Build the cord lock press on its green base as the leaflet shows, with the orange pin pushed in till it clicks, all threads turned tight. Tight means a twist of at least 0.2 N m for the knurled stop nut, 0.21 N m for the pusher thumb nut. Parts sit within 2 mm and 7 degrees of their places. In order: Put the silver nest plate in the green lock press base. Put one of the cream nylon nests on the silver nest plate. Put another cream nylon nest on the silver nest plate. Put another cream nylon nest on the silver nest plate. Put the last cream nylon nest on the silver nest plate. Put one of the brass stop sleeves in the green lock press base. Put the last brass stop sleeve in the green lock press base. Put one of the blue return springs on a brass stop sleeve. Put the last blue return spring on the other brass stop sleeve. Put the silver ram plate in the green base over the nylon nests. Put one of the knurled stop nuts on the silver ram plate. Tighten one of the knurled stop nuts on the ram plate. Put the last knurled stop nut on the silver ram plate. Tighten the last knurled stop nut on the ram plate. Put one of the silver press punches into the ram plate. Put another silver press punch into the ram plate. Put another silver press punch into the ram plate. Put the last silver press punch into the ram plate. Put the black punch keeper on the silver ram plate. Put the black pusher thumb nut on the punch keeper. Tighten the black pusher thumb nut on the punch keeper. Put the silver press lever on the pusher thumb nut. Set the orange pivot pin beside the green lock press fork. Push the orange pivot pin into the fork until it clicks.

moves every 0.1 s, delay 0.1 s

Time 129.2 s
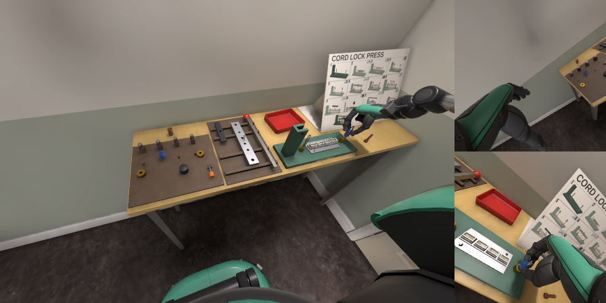C551 R624601360500600499474501596011t515533625i524560625m507557626r490542560l478540554e624525259 L395525270500600501529501404096t515512623i521394624m504394625r487393622l472396602e381524179 E482542

R500505500l500500501
R500504500
R500503500
R500502500
hold
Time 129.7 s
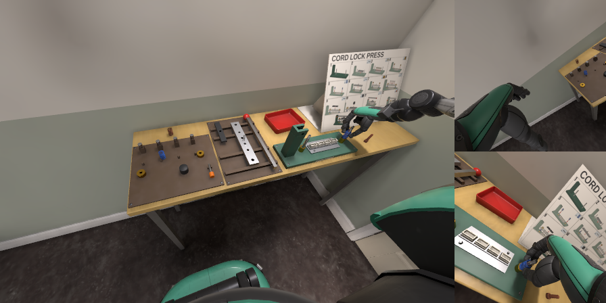C551 R624603360500600499474501596011t514533625i524560625m507557626r490542561l478540555e624525259 L395525270500600501529501404096t515512623i521394624m504394625r487393622l472396602e381524179 E482542

hold
Rt501505499m500498499
Rt500502500i500499500m500499500
Rt500499500i500501500m500501500
Ri500501500
Rt500498500i500502500m500502500
